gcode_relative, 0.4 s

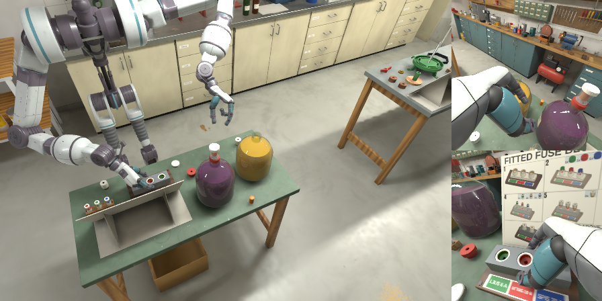R 542 21 59, -2 62 -79, 100 1 -2, 31, tips 21 23 153, 22 92 154, 9 56 79. L 540 422 305, 53 -41 -75, -62 -79 -1, 23, tips 21 -27 154, 22 -88 155, 8 -54 93. Base. Camera 1442 -16 1185, -60 31 -74, 45 89 1

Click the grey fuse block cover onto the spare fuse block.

T1 G91 G1 X0.3 Y-0.7 Z-12.8 A0.0 B0.0 C0.0 S15.3
T2 G91 G1 X0.0 Y0.0 Z0.0 A0.0 B0.0 C0.0 S23.7
